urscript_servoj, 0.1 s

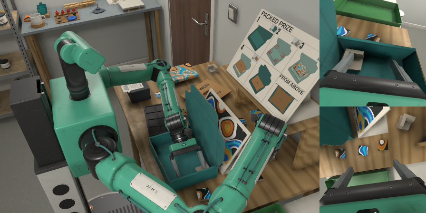R joints 95 64 -84 98 104 -93 -54, 576 -370 175, 1 22 -98, 100 0 1, 110. L joints 78 13 -98 114 57 -34 22, 399 -210 38, 0 -80 -60, -100 0 0, 103. Torso joints 551. Base. Camera 78 -969 1020, 21 76 -62, 94 -33 -7
servoj([1.6638, 1.1254, -1.4587, 1.7191, 1.8117, -1.6212, -0.9453]) # right
rq_move(0) # right
servoj([1.3531, 0.2277, -1.7124, 1.9852, 0.9864, -0.5957, 0.3896]) # left
rq_move(17) # left
set_torso([0.551])
set_base([0.000, 0.000, 0.0000])

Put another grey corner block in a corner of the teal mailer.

servoj([1.6647, 1.1253, -1.4583, 1.7185, 1.8125, -1.6222, -0.9455]) # right
servoj([1.3646, 0.2203, -1.7167, 1.9655, 1.0088, -0.5817, 0.3750]) # left
set_base([0.000, 0.000, 0.0001])
